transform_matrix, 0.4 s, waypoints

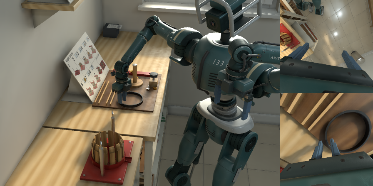R 235 -492 48, -1 0 -100, -97 -25 1, 25. L 334 319 479, 0 0 -100, 0 100 0, 110. Base. Camera 1185 964 1158, -51 -69 -52, -81 59 1
right matrix: 0.254 -0.967 -0.006 0.235 -0.967 -0.254 0.000 -0.492 -0.001 0.006 -1.000 0.048; gripper: 0.025
left matrix: -1.000 -0.001 0.000 0.334 -0.001 1.000 0.000 0.319 0.000 0.000 -1.000 0.479; gripper: 0.110
base: 0.000 0.000 0.000

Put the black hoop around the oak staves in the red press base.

right matrix: 0.257 -0.966 -0.013 0.235 -0.966 -0.257 -0.014 -0.492 0.011 0.016 -1.000 0.035
